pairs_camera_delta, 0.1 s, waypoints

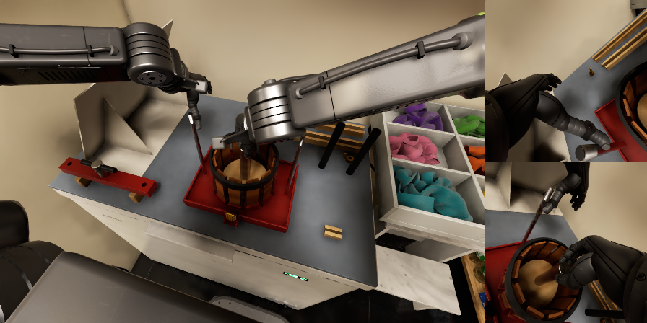R 6 -31 482, -2 60 80, -22 -79 58, 19, tips 13 21 104, 20 52 105, 6 53 105, -8 36 47, -18 35 43. L -106 -127 531, 0 60 80, -26 77 -58, 81, tips 40 26 90, 18 -104 94, 4 -105 96, -11 -105 92, -24 -101 75. Base. Head 17 52. Camera 546, -1 -61 -79

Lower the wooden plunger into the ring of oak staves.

R: position x=-3 y=-1 z=+0 rotation rx=-0.4 ry=+0.3 rz=-0.3 grip=-14 thumb thumb_x=+2 thumb_y=+23 thumb_z=-8 index index_x=-2 index_y=-8 index_z=-3 middle middle_x=-1 middle_y=-13 middle_z=-6 ring ring_x=+0 ring_y=-1 ring_z=+1 little little_x=+1 little_y=-2 little_z=+2 | L: position x=-3 y=+0 z=+0 thumb thumb_x=-41 thumb_y=+16 thumb_z=-12 index index_x=+0 index_y=+0 index_z=+0 middle middle_x=+0 middle_y=+0 middle_z=+0 ring ring_x=+0 ring_y=+0 ring_z=+0 little little_x=+0 little_y=+0 little_z=+0 | base forward=+0 left=+0 turn_left=+0.0 | head pan=-0.1 tilt=+0.0
